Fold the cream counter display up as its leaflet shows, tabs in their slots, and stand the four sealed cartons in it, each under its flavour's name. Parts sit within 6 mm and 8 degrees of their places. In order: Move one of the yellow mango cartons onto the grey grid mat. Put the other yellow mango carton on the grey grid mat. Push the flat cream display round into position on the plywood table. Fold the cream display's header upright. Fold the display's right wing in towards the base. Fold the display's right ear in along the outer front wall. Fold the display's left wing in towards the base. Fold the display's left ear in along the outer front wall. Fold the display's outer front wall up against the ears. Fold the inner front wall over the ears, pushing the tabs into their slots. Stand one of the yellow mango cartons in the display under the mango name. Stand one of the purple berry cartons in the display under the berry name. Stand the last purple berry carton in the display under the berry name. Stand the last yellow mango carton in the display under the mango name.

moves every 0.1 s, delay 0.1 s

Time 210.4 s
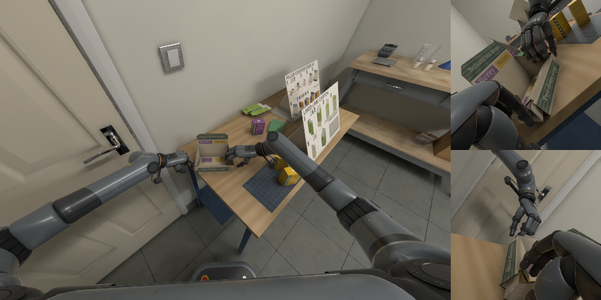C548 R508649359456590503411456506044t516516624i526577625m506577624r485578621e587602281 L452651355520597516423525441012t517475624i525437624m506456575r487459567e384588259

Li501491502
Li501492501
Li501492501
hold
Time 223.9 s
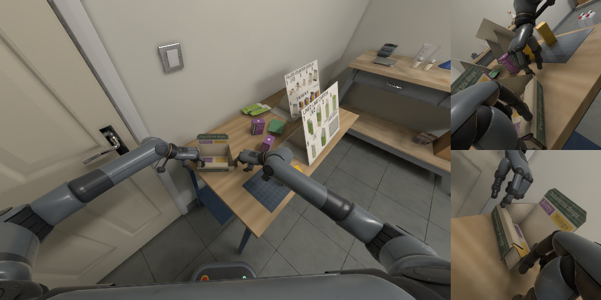C548 R517651356479597515421474556016t516524623i526569625m506543575r487540566e598604265 L463645354515599506408517466024t516482624i526426625m506456575r487459567e388586270

R494501502
R494502501 Li500500499
R494502501 Li500500499
R494501502 Li500501500
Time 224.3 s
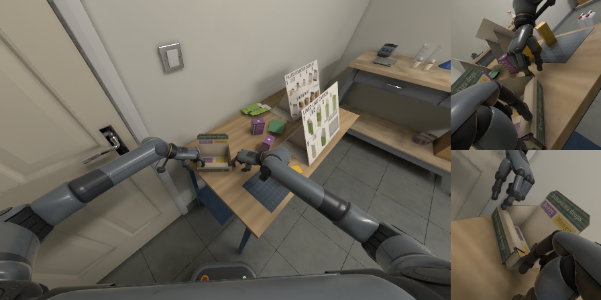C548 R514652356479597515421474556016t516524623i526569625m506543575r487540566e596604265 L463645354515599506408517466024t516482624i526426624m506456575r487459567e388586270

R494501502 Li500500501
R494501501
R494501501 Li500500502
R495501501i500501501
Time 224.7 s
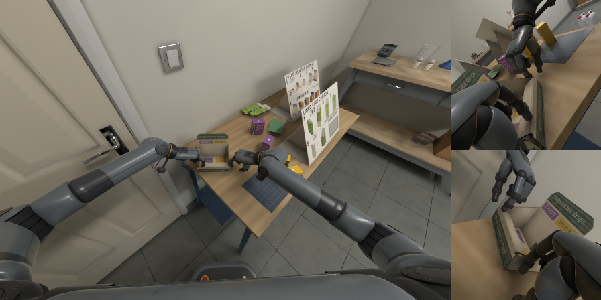C548 R512651356479597515421474555016t516524623i525569625m506543575r487540566e595605266 L463645354515599506408517466024t516482624i526426624m506456575r487459567e388586270

R497501502
hold
hold
hold
R503501501
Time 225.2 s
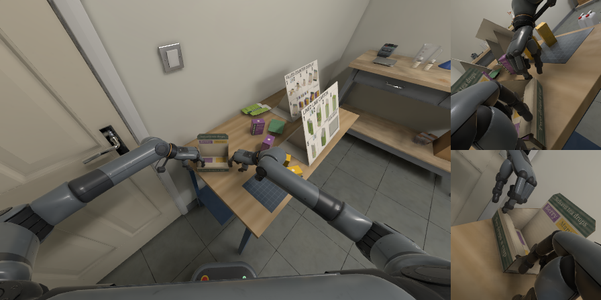C548 R511651356479597515421474555016t516524623i526569625m506543575r487540566e594606267 L463645354516599506408517466024t516482624i526426625m506456575r487459567e388586270

R506499501
R510496502
R511491502500500500500t500499500i500501499
R506481501500501500500
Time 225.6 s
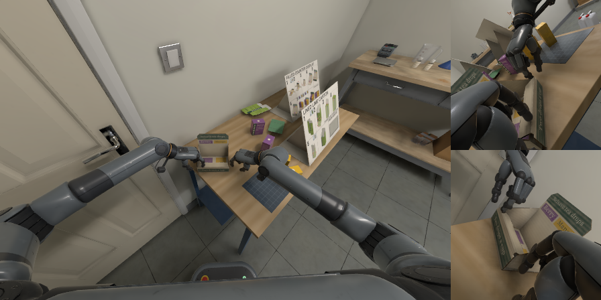C548 R513650356479597515421474555016t516524623i526569626m506543575r487540566e596605266 L463645354516599506408517466024t516482624i526426625m506456575r487459567e388586270

R499474501500503500500
R490479501500509500500 Li500499500
R482490500499515500500
R477497499499521500500
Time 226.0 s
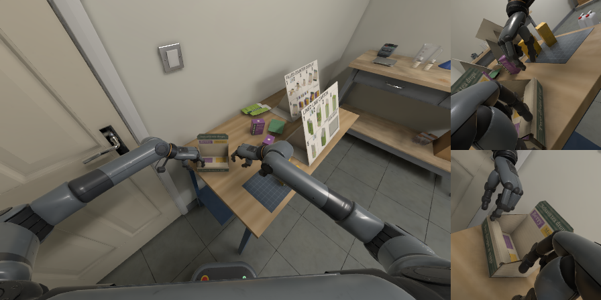C548 R513641356480597517425474560017t516523623i526570625m506543575r487540566e596605265 L463645354516599506408517466024t516482624i526426625m506456575r487459567e388586270

R474500499500524499500t500499500
R471503499501526499500
R470506500501526500500
R470509500500525500500
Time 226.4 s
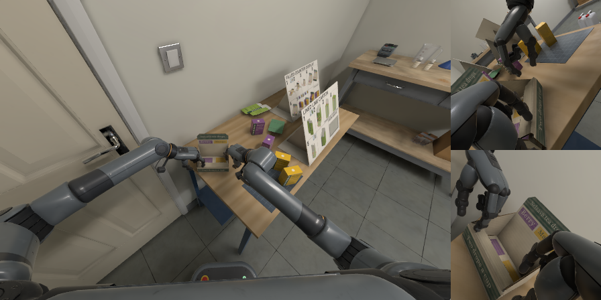C548 R503640355487597522449474582018t516522623i526570625m506543575r487540566e579617259 L463645354515599506408517466024t516482624i526426625m506456575r487459567e388586270

R471511501500523500500e453509495
R475512501500520499500e469502504
R481513501499517499500t501501500i500499500e480499510
R489515502498511499500t501504500i500497500m500500499e490499510
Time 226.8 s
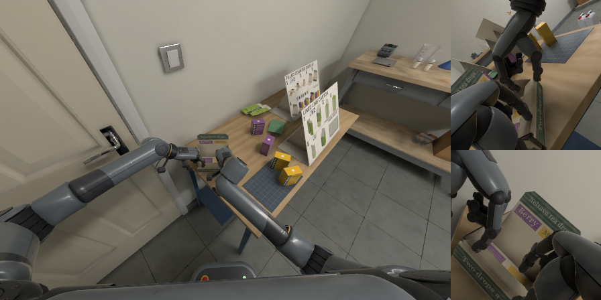C548 R492644355494597525480475595018t516522623i526570625m506543575r487540566e560622257 L463645354515599506408517466024t516482624i526425625m506456575r487459567e388587270

R495514503496506499500t500502500i500499500m500501500e496498510
R498513503493505500500t500504500i500496500e499496514
R499512502490505500500t500509498i499491498m500500498r500500498e499494518
R500511502488505499500t501505499i500495499m500500497r500500497e499492521 Li500501501
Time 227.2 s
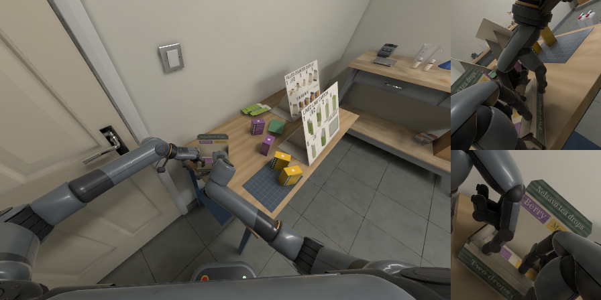C548 R488649355498598520492480598015t517525623i525568625m506544575r487540566e557621262 L463645354515599506408517466024t516482624i526425625m506456575r487459567e388586270

R500509502487505499500t501504499i500496499e498492521
R499506501490503500500t500501500i500498500m500500498e499493516
R499504501493502500500e500495511 Li500501500
R500504500
